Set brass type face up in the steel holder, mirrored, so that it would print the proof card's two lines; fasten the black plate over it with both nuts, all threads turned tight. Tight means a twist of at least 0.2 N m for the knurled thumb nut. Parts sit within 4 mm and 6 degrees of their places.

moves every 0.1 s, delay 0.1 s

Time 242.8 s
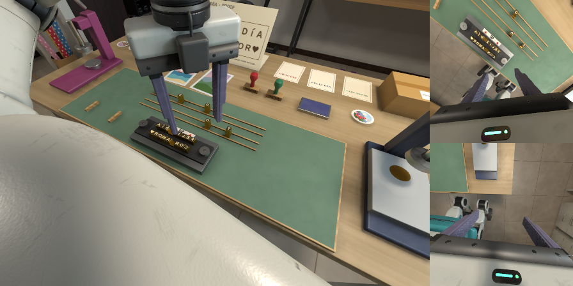C553 R599544226500600500582500443128e611511161 L491566309500600501593499536080e424523335 E535553

L498488496
L499495498
hold
hold
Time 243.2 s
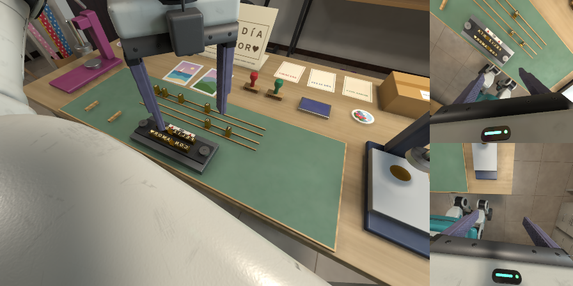C553 R599543226500600500582500443128e611511161 L490562308500600500593500536101e425520334 E535553

hold
hold
hold
hold
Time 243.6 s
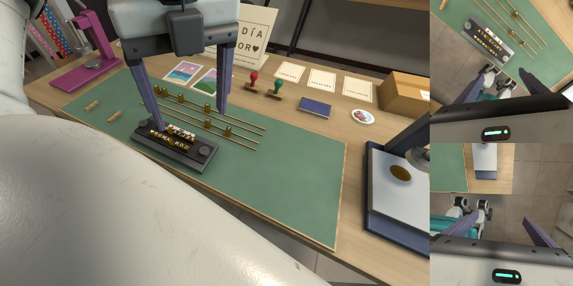C553 R599543226500600500582500443128e611511161 L490563308500600500593500536101e425520334 E535553

hold
hold
hold
hold
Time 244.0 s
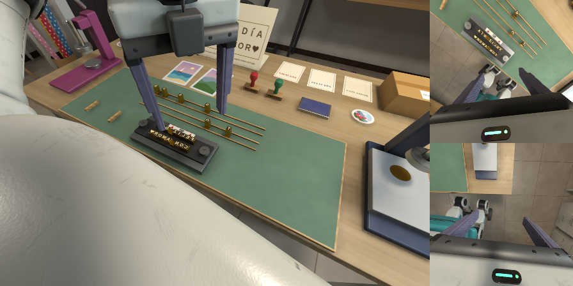C553 R599543226500600500582500443128e611511161 L490563308500600500593500536101e425520334 E535553

done
